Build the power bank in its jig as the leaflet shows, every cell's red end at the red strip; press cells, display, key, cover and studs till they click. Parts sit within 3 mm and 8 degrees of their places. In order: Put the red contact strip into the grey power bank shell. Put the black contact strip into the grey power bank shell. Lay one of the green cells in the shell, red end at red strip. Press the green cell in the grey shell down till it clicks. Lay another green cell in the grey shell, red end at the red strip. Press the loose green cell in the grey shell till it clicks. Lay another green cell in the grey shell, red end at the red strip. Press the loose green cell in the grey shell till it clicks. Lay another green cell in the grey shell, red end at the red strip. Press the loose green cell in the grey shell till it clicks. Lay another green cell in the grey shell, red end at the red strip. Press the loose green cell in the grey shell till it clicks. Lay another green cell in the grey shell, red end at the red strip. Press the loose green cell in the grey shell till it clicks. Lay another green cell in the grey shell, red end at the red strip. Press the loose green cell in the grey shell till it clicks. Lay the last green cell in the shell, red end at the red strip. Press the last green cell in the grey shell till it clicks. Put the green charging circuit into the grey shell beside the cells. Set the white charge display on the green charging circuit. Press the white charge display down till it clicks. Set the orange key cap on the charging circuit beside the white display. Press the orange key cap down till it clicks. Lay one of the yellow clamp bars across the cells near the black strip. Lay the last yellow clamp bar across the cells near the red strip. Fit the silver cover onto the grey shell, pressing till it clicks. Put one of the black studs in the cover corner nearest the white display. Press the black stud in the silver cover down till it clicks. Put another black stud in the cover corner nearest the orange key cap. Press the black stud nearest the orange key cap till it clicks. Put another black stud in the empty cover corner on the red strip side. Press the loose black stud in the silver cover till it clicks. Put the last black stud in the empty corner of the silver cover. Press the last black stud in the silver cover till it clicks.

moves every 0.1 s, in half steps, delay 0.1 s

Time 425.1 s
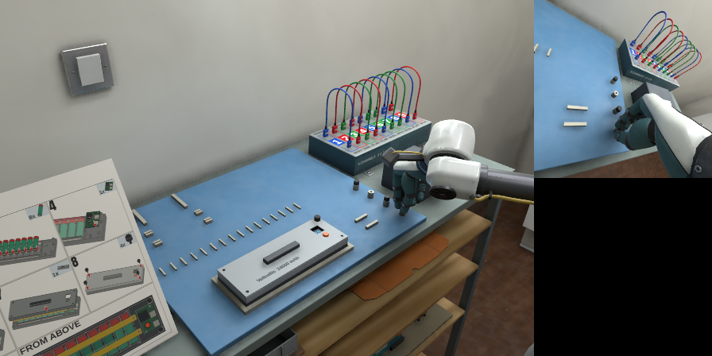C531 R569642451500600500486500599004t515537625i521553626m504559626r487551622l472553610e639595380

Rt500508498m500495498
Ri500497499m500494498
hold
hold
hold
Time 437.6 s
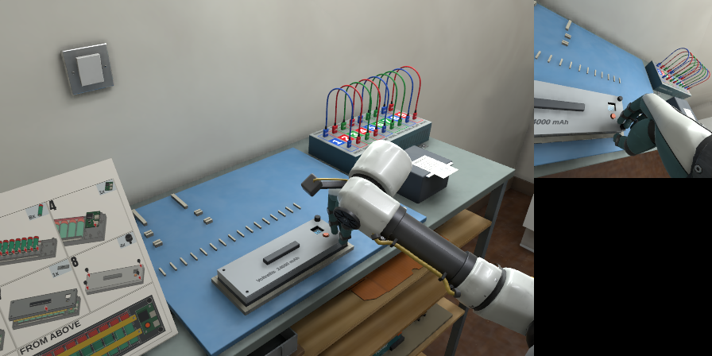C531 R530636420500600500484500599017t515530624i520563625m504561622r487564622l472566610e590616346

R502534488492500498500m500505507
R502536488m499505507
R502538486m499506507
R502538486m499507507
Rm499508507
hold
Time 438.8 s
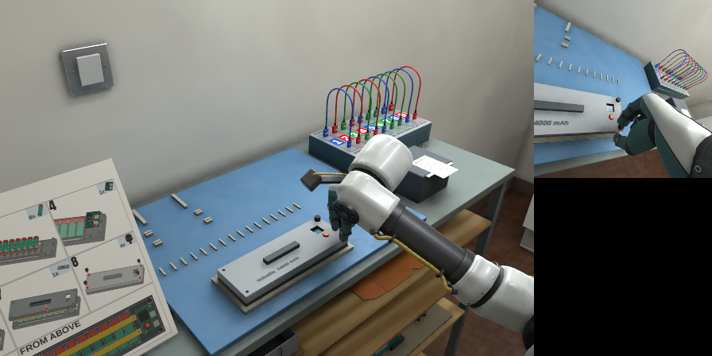C531 R530632420499600500484500599022t515530624i521563625m504570631r487564622l472566610e589616347

R517488552500480500500i500501500m500495496
R528496583500468500500m500494495
R534500602500460500500m500497497
R538498611500456500500
R537498613500454500500
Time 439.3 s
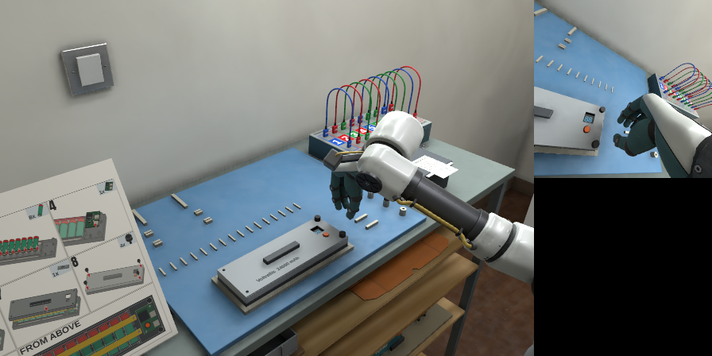C531 R537632443501600499455501589020t515529624i521564625m504564625r487565622l472566610e606609371

R537496613500454500500
R536496615501454503500
R536496615501456503500
R536496608501458503500
R532496590502464501500
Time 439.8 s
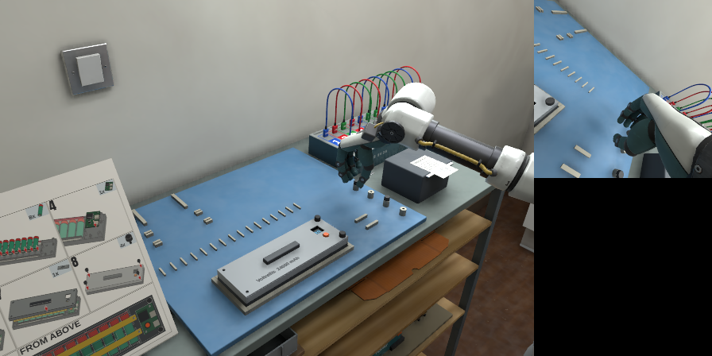C531 R545632468501600499428501569020t515529624i521564625m504564625r487565622l472566610e615593392

R523496566502474501500
R510496533502486501500
hold
hold
hold
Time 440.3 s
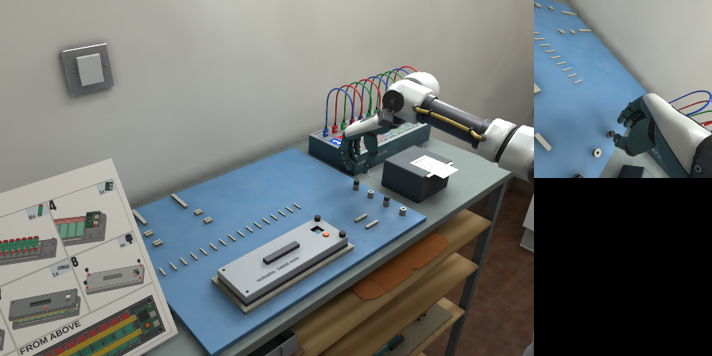C531 R548632477500600500420500559020t515529624i521564625m504564625r487565622l472566610e611588397

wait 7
R499496496
hold
hold
hold
hold
hold
hold
R501518496
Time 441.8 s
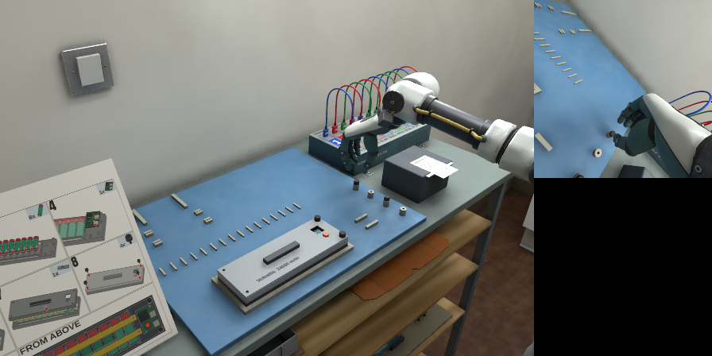C531 R548632477500600500420500560020t515529624i521564625m504564625r487565622l472566610e611588397

R502536494
R502542494
R501532496
R501522498
R501512498t500504500i500495500m500495500r500495500l501494500
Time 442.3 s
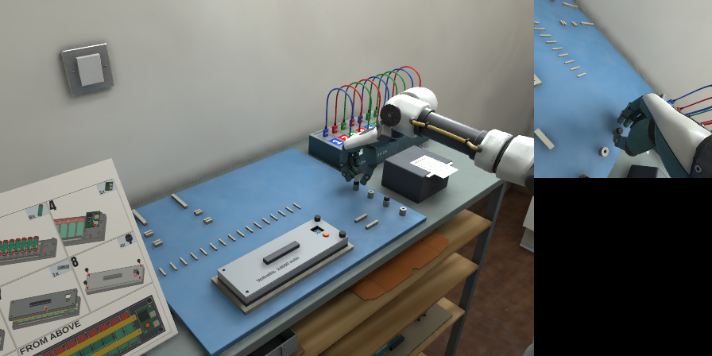C531 R548641477500600500420500560020t515529624i521564625m504564625r487565622l472566610e609590395

hold
Rt500504500i500494500m500495500r500495500l500493499
Rt500504500i500494500m500495500r500495500l500494499
Rt500504500i500494500m500495500r500495500l500494500
Rt500504500i500494500m500497500r500495500l500495500
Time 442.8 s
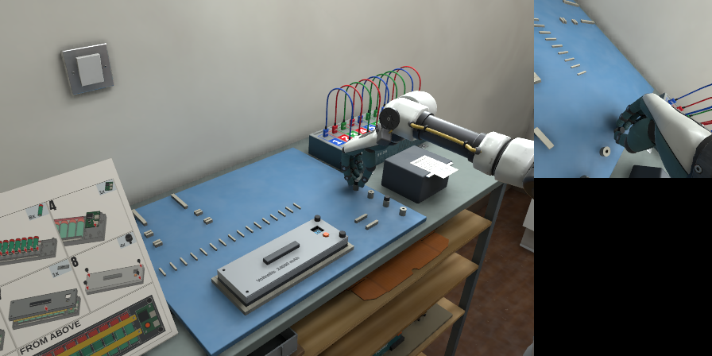C531 R548642477500600500420500560007t515535624i521555626m504558626r487557622l472556609e609590395

Rt500502499i500498499r500494500l500496500
Rt501506498i500498498m501497498
hold
Ri500498499m500496498r500497500l500498500
Rt500505499
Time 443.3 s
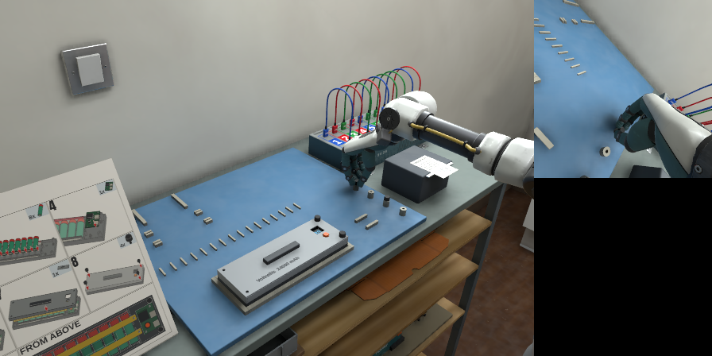C531 R548642477500600500420500560004t516536624i521553625m504557626r487550622l472552609e609590395

hold
hold
hold
R499490496
R499480496
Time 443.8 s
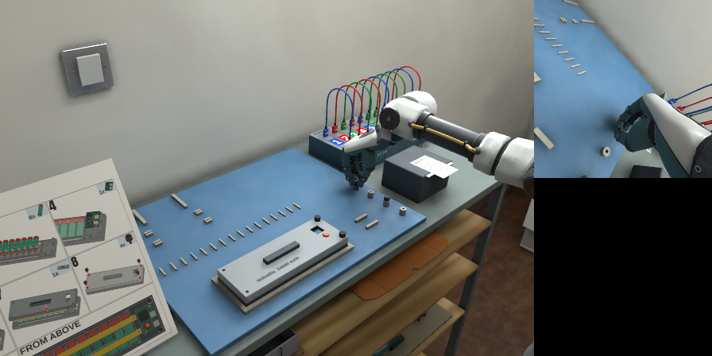C531 R548641477500600500420500560004t516536624i521553625m503557626r487549622l472551609e609590395

R501472498
R499464496
R487456483500494500500t499505498i500498500
R470450463500484500500
R448446441500472500500
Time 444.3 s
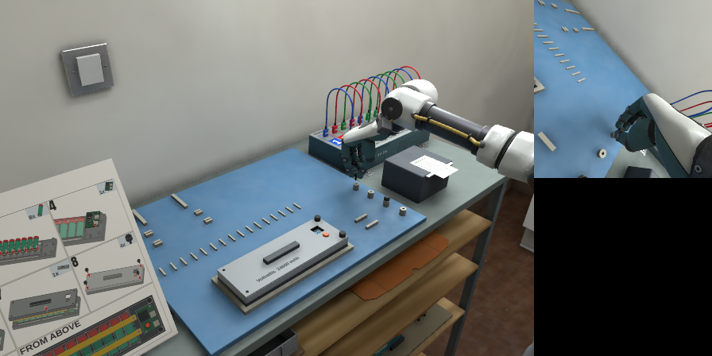C531 R546633474500600500417500556004t515536624i521553625m503557626r487549622l472551609e611589396

R432446423500464500500
R421452413500460500500
R418462410500458500500t499506498m501495498
R414470409499456502500t499505499
R416476408499454502500t499506498
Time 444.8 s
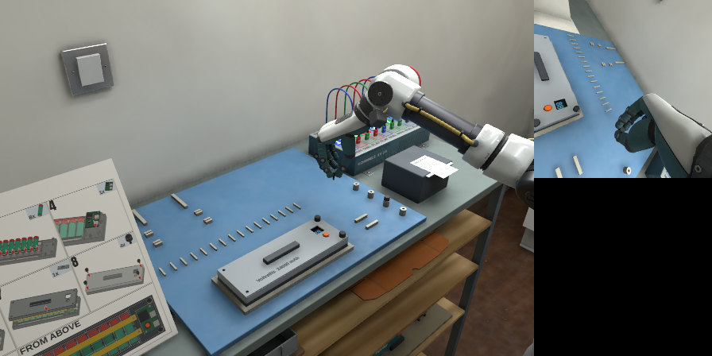C531 R527623454500600500403500526004t515536624i521552625m504557626r487549622l472551609e603593392

R414480407500454500500t499506499i500499500
R414484407500456500500
R412490407498456499500
R415494405498454499500
R416500408500456500500
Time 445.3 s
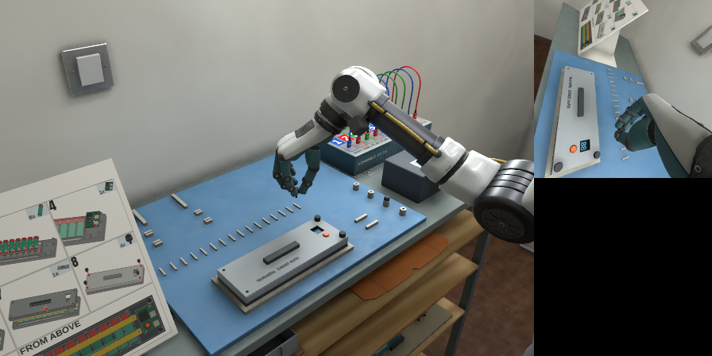C531 R506621431500600500401500487004t515536624i521552626m504557626r487549622l472551609e582596384

R416504408500456500500
R414510407500456500500
R416516408500456500500
R418528408499458502500
R426538417499460502500
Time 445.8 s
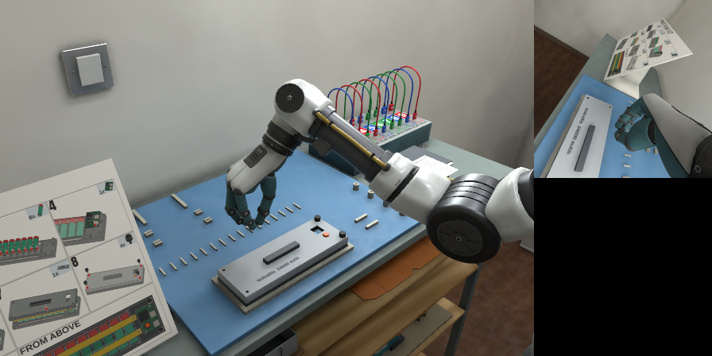C531 R485625409500600500413500452004t515536624i521552626m504557626r487549622l472551609e561593371

R443540435500468500500
R462532456502480501500
R482518477502490501500t500507498
Rt500506498
R501496496
